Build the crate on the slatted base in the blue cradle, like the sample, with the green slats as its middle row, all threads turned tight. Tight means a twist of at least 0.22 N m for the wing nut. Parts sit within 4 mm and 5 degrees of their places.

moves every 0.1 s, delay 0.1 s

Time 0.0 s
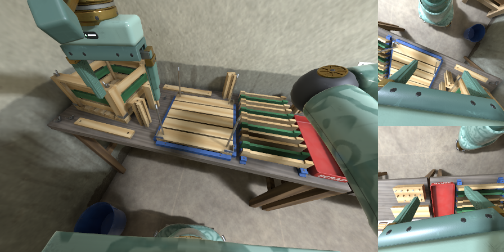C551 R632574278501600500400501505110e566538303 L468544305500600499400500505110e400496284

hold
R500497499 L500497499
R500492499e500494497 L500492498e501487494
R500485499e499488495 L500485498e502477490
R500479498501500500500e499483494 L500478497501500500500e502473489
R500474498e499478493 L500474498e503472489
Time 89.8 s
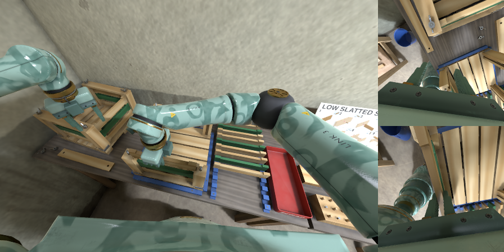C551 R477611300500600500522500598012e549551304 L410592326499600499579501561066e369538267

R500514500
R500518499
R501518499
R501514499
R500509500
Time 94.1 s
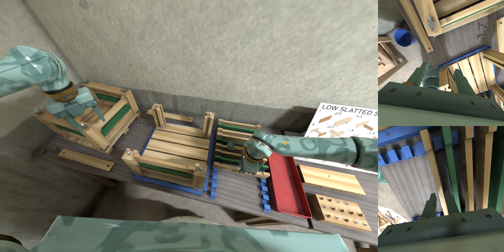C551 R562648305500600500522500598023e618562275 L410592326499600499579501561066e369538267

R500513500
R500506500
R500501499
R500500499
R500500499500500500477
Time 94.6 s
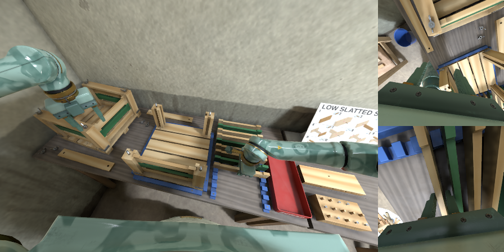C551 R562653305500600501522499598023e618564275 L410592326499600499579501561066e369538267

hold
R500499500
hold
hold
hold
R500492500
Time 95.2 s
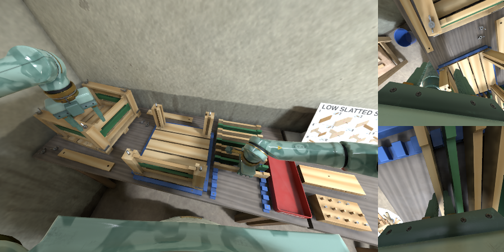C551 R562653305500600501522499598012e618564275 L410592326499600499579501561066e369538267

R500482500
R500470500
R499460500500501500500
R495456502500506500500
R489458505500512500500
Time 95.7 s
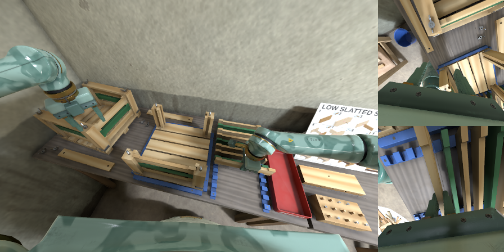C551 R561636306500600501526499597012e621556275 L410592326499600499579501561066e369538267

R479462510500522500500
R471466513500530500500
R468468515500533500500
R468470515500533500500
R468470515500534500500
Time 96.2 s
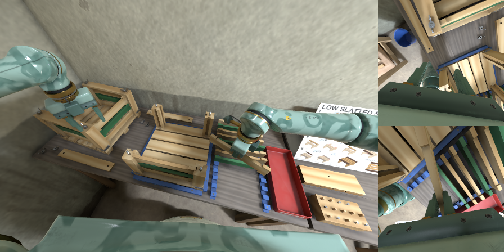C551 R546617313500600501572499569012e612553285 L410592326499600499579501561066e369538267

R468470515500533501500
R468469515500534501500
R469471515500533500500
R469474515501533500500
R469479514501532500500
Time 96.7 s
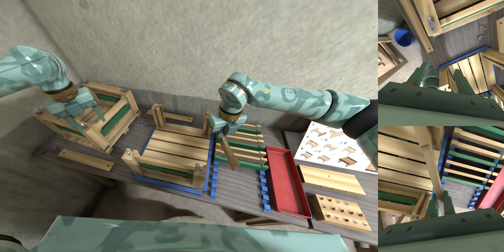C551 R528601322500600501599500512012e596550297 L410592326499600499579501561066e369538267

R474490512500527500500
R481502509500520500500
R489512505501512500500
R495518502501506500500
R498515500500502501500
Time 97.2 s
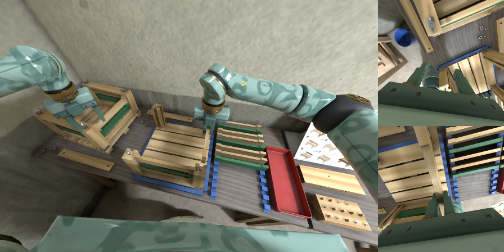C551 R519603326501600501598500478012e586553300 L410592326499600499579501561066e369538267

R499508500
R500503500500500500500
hold
hold
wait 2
R501504499
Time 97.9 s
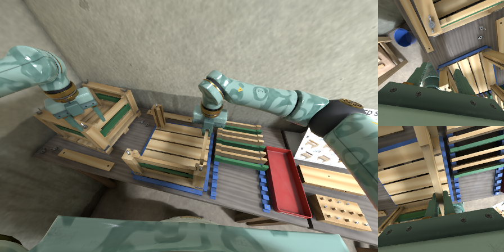C551 R519606326500600501597500478012e586555300 L410592326499600499579501561066e369538267

R501509500
R501511500
R501511499
R500506499
R500501500
